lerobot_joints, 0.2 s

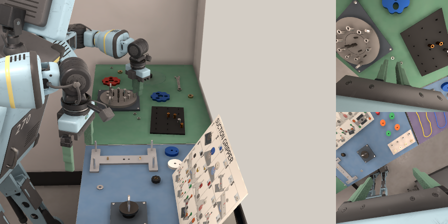R joints -1 136 35 96 132 -91 29, 435 -345 390, 0 0 -100, 0 -100 0, 110. L joints -35 79 54 113 84 -92 74, 328 536 109, -1 1 -100, 86 -51 -1, 21. Torso joints 461. Base. Camera 833 -1208 1047, -18 85 -50, 97 23 4
{"right_j1.pos": -1.1, "right_j2.pos": 135.6, "right_j3.pos": 34.9, "right_j4.pos": 96.1, "right_j5.pos": 132.3, "right_j6.pos": -90.8, "right_j7.pos": 28.7, "right_grip.pos": 100, "left_j1.pos": -35.2, "left_j2.pos": 79.5, "left_j3.pos": 54.0, "left_j4.pos": 113.3, "left_j5.pos": 83.5, "left_j6.pos": -91.7, "left_j7.pos": 73.7, "left_grip.pos": 19, "t1.pos": 460.8, "forward.pos": 0.0, "left.pos": 0.0, "turn_left.pos": 0.0}

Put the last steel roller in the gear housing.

{"right_j1.pos": -1.1, "right_j2.pos": 135.5, "right_j3.pos": 34.9, "right_j4.pos": 96.1, "right_j5.pos": 132.3, "right_j6.pos": -90.8, "right_j7.pos": 28.7, "right_grip.pos": 100, "left_j1.pos": -35.1, "left_j2.pos": 90.8, "left_j3.pos": 48.6, "left_j4.pos": 106.4, "left_j5.pos": 88.3, "left_j6.pos": -84.1, "left_j7.pos": 76.2, "left_grip.pos": 19, "t1.pos": 460.8, "forward.pos": -0.2, "left.pos": 0.2, "turn_left.pos": 0.0}
